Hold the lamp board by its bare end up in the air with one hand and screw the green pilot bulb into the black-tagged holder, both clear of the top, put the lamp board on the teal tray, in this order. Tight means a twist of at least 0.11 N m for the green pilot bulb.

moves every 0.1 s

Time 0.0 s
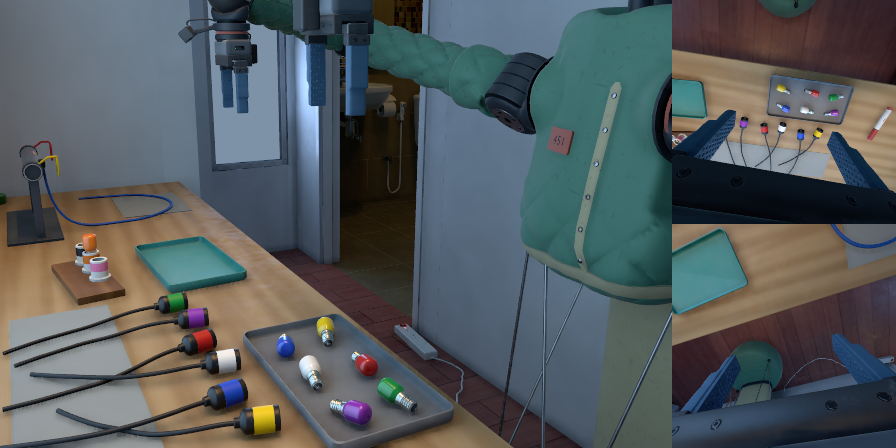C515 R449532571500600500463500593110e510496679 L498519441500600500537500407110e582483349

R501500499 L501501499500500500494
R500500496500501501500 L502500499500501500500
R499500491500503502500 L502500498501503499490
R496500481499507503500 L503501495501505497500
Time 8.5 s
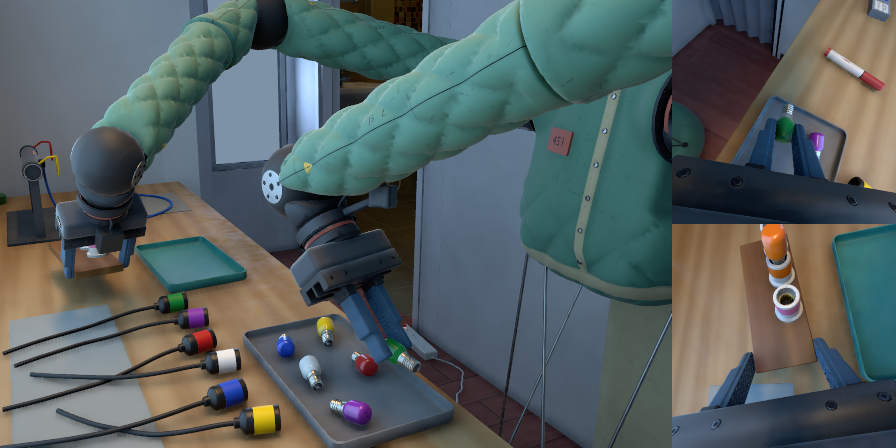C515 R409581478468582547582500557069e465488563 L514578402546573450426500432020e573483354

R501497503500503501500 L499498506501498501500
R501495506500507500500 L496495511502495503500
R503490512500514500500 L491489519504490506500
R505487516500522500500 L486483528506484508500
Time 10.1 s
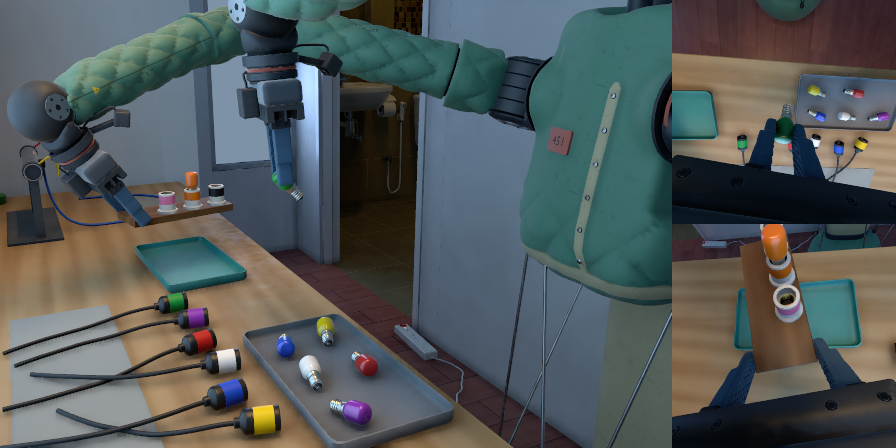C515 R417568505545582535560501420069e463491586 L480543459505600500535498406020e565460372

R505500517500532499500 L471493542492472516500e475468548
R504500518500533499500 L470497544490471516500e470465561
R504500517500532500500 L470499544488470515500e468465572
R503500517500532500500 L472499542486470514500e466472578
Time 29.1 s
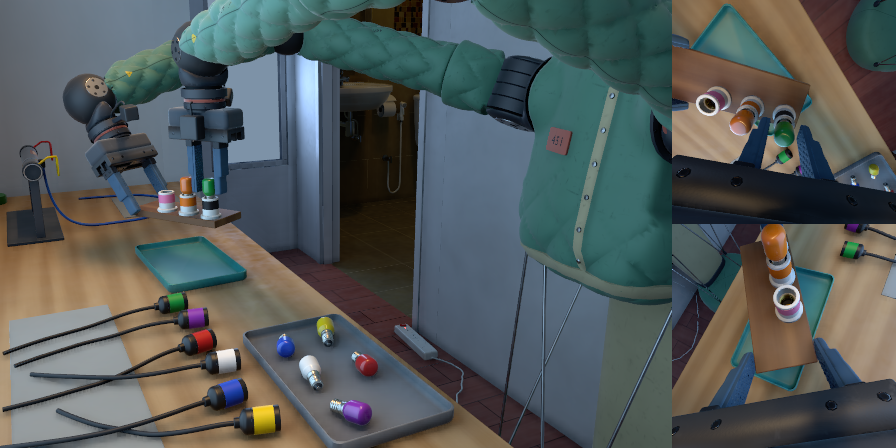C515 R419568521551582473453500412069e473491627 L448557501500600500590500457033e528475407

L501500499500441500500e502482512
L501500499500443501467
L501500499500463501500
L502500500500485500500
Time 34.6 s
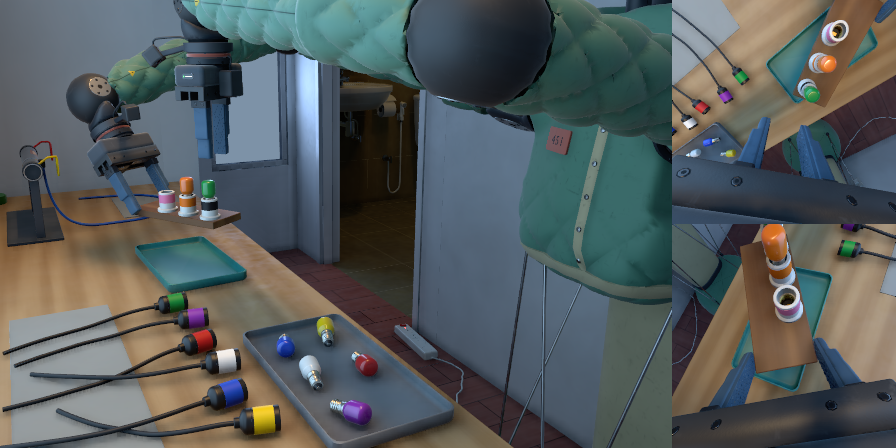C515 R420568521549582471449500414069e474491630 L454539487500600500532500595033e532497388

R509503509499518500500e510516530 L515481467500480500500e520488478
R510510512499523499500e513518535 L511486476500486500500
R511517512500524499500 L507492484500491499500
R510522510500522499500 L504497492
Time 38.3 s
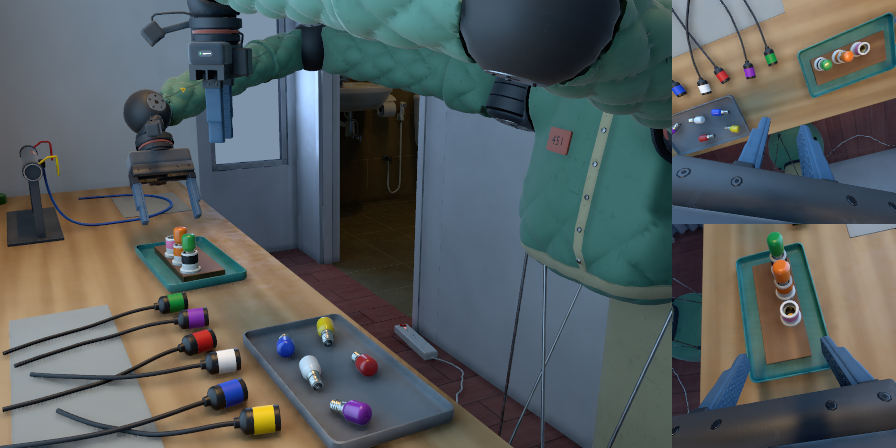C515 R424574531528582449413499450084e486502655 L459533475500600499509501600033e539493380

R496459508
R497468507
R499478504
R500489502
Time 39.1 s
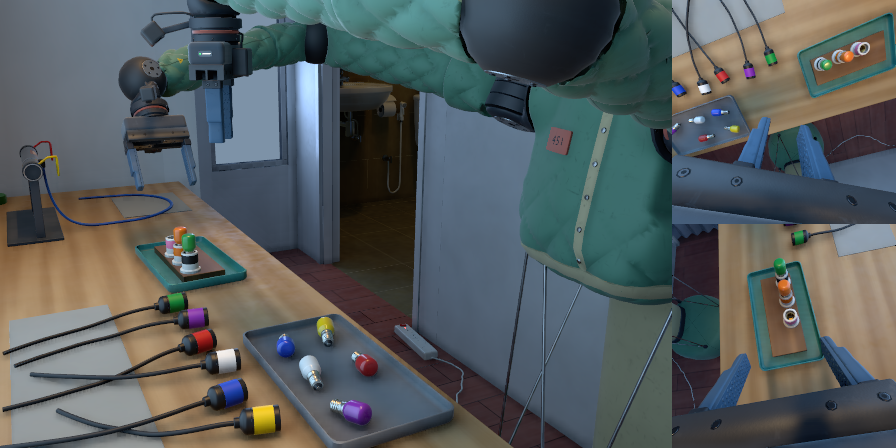C515 R423562534528582450413499450084e488498657 L459533475500600499509501600033e539493380

hold
hold
hold
hold
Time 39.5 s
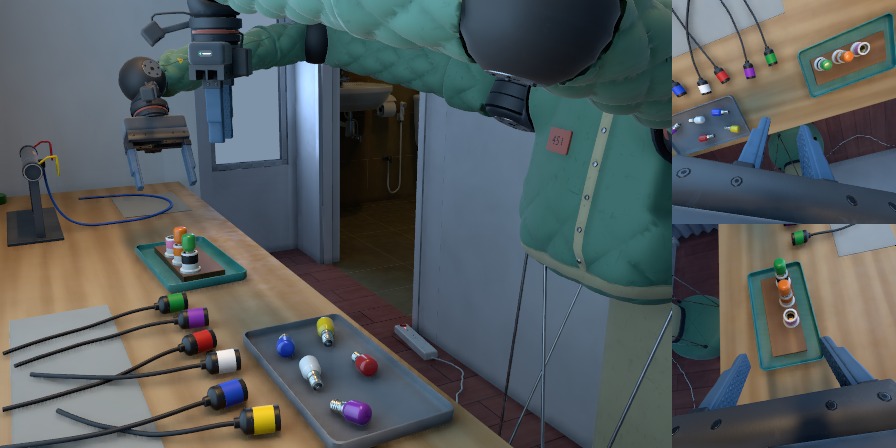C515 R423562534528582450413499450084e488498657 L459533475500600499509501600033e539493380

done
